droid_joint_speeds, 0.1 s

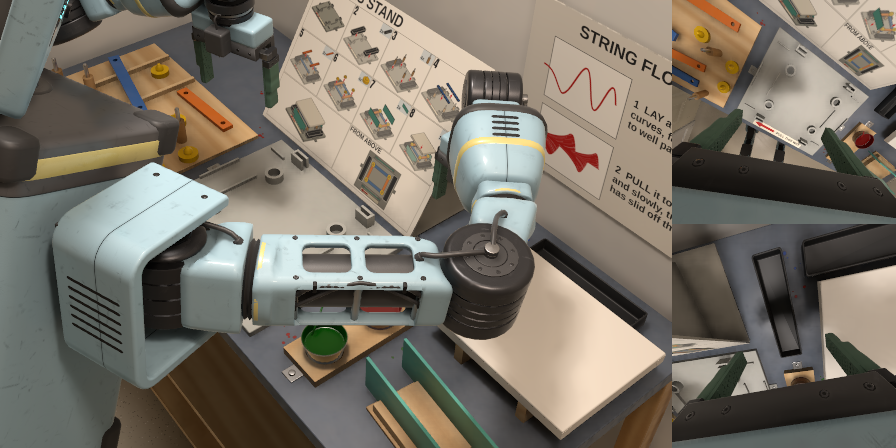R joints 107 61 -77 91 88 -93 48, 529 -394 117, -1 5 -100, -31 -95 -4, 110. L joints 114 3 -65 87 85 -115 82, 469 -29 241, 0 0 -100, 0 -100 0, 110. Torso joints 399. Base. Camera -360 -743 995, 60 39 -69, 54 -84 -1

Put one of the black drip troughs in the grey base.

[-0.04, -0.10, -0.04, -0.12, -0.07, 0.00, -0.04, 0.00, -0.08, 0.02, -0.04, 0.01, -0.03, 0.05, -0.02, 0.00, 0.027, 0.000, 0.000, 0.00]
